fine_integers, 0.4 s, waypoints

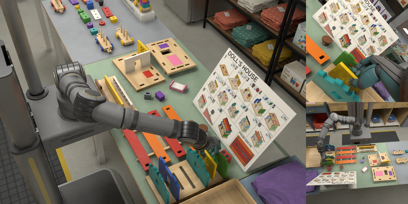R 418 -403 112, 0 0 -100, 100 0 0, 17, tips 13 24 104, 20 54 105, 5 54 106. Base. Camera -93 -981 1103, 32 64 -70, 90 -45 0
41751,-40299,11165,22243,22177,20,1732,1284,2444,10409,2019,5425,10529,548,5448,10568,0,0,0

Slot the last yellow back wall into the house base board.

41755,-40203,10329,22232,22184,13,1408,1284,2644,10409,2019,5125,10529,548,5048,10468,-11,-1,-2
